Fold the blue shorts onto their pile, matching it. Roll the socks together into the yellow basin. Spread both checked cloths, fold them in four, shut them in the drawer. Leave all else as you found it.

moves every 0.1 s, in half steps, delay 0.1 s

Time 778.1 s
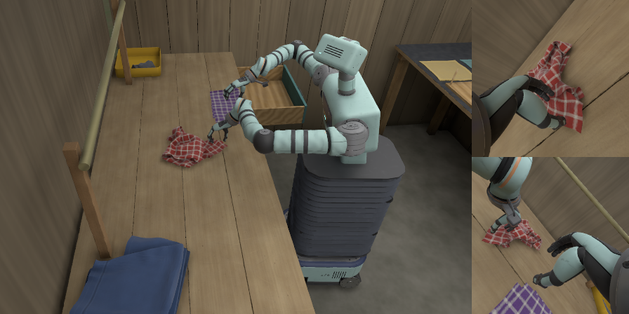C541 R505733624469594487414466463050t513508605i517571605m503571605e586702696 L490762581496600499598504518044t511489604i518432605m503433605e536710514

L501516498t501500500
L501518498501502498500
L503518499
L503518499501502498500e501504503
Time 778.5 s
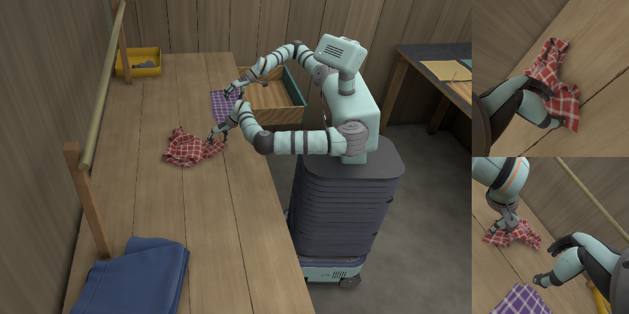C541 R505733624469594487414466463050t513508605i517571605m503571605e586702696 L490765581498600500598502518044t512489605i518432605m503433605e536712514

L503518499
L501518498
L500516500499500497500
L501510498m501499500
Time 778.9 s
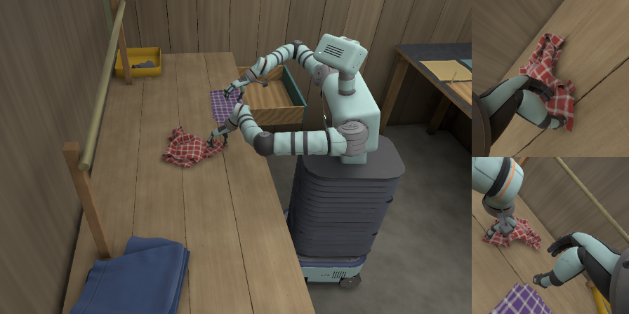C541 R505733624469594487414466463050t513508605i517571605m503571605e586702696 L490769582498600500599502517043t512489605i518433605m503433605e537713515

L503510499i500500501
Lm501499501
hold
L503510499501502498500t500497500i500503500m500502501
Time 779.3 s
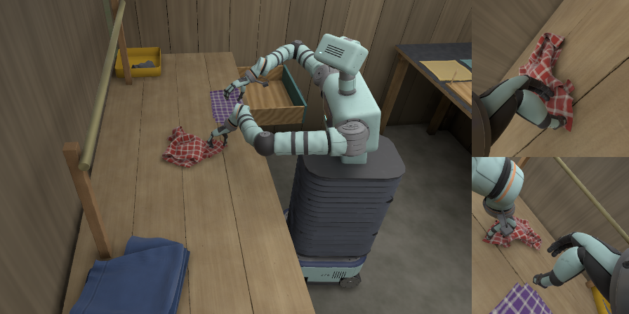C541 R506733624469594487414466463050t513508605i517571605m503571605e586702696 L490769582498600499599502517043t512489605i517433605m503433605e537713515

Lt500495500i500505500m500504501
Lt500495500m500504501
Lt500495500i500505500m500505500
Lt500496500i500505500m500505500
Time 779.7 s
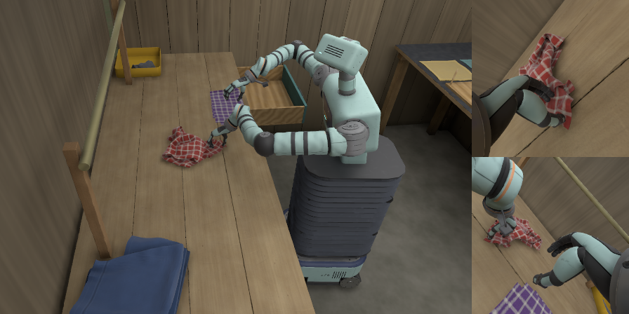C541 R505733624469594487414466463050t513508605i517571605m503571605e586702696 L489769582498600500599502516036t513484605i517435605m503436605e537713515

Lt500496500i500505500m500505500
Lt500496500i500505500m500504500
Lt500496500i500505500m500504500
Lt500496500i501505500m500504501
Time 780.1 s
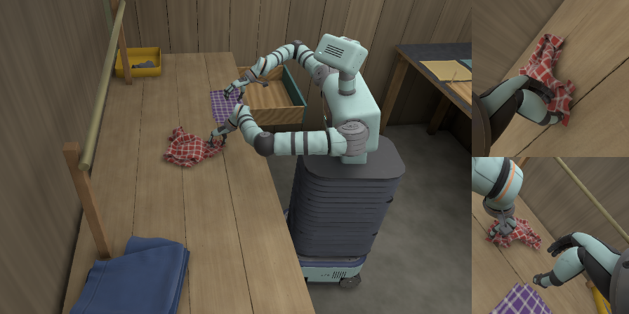C541 R506733624469594487414466463050t513508605i517571605m503571605e586702696 L490769582498600500599502516028t513480605i517437605m503440605e537713515

Lt500495500i501506500m500504501
Lt500495500i500506500m500505500
Lt500496500i500506500m500505500
Lt500495500i500506500m500505500
